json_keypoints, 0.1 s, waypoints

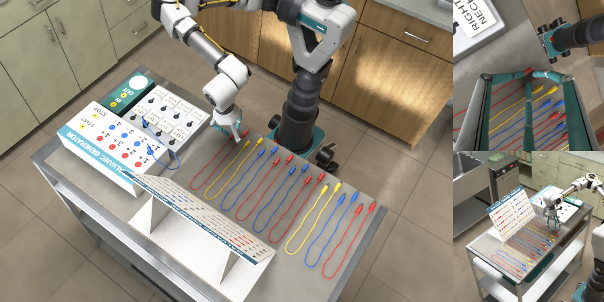R 461 -13 44, -26 -3 -97, -57 81 13, 22, tips 0 -18 200, 15 9 200, -16 9 199. Base. Camera 1078 501 1157, -41 -36 -84, -67 74 1
{"arm": {"points": [491.8, -9.4, 160.1, 473.2, -29.8, 41.4, 448.9, 4.6, 46.9], "thumb": [0.0, -17.6, 199.6], "index": [14.9, 8.5, 199.6], "middle": [-15.6, 9.2, 199.4]}, "base": [0.0, 0.0, 0.000]}

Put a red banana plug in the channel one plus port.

{"arm": {"points": [488.0, -17.8, 144.2, 470.1, -37.9, 25.4, 445.4, -4.0, 30.9], "thumb": [0.0, -17.7, 199.7], "index": [14.8, 8.6, 199.7], "middle": [-16.2, 9.0, 199.5]}, "base": [-0.1, -0.3, 0.000]}
